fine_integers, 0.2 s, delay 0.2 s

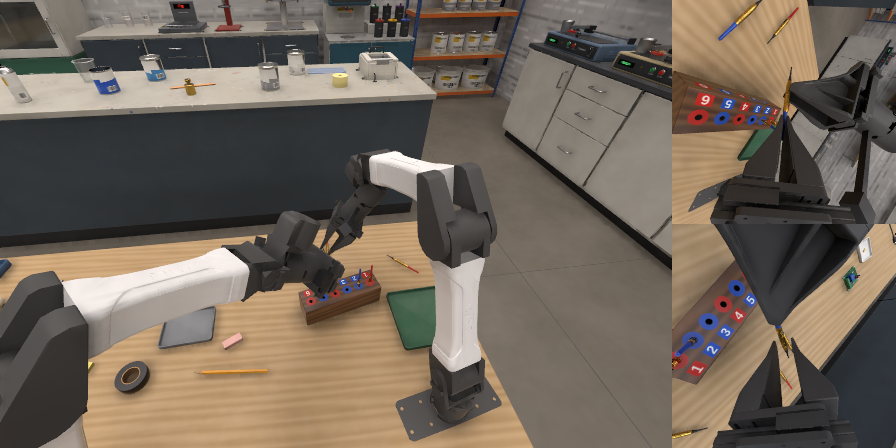R 414 -160 974, 7 59 -81, 49 69 54, 19. L 376 -141 992, 35 -67 -65, 32 -57 76, 4. Camera -80 -26 1503, 72 -23 -66, -31 -95 0
41359,-15974,97434,-7673,-28029,-9391,1941,37579,-14093,99153,22201,5641,2394,400

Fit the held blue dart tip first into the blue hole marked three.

41244,-16152,97628,-7741,-27970,-9350,2002,37522,-14050,99017,22194,5734,2327,0
